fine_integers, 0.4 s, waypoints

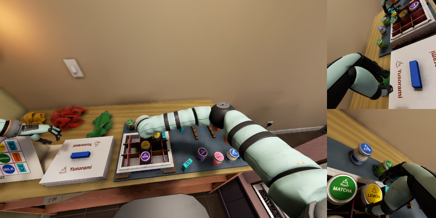R 464 -4 117, -1 0 -100, 86 -51 -1, 56, tips 13 5 104, 18 73 106, 3 74 105. L 411 458 202, 0 0 -100, -58 81 0, 15, tips 13 -25 104, 18 -53 106, 3 -54 105. Base. Camera 101 -6 646, 72 -8 -69, -10 -99 1
46386,-365,11675,-27275,-15455,49,5568,1280,521,10448,1775,7321,10557,319,7378,10526,41062,45784,20241,9576,-29891,1,1544,1308,-2549,10420,1767,-5321,10582,295,-5384,10482,0,0,0

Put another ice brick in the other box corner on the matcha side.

48642,-5490,14470,-28190,-11389,517,5673,1284,394,10446,1772,7352,10560,321,7355,10525,41032,45717,20278,9562,-29902,-12,1528,1321,-2472,10401,1761,-5381,10557,234,-5367,10509,-7,10,1
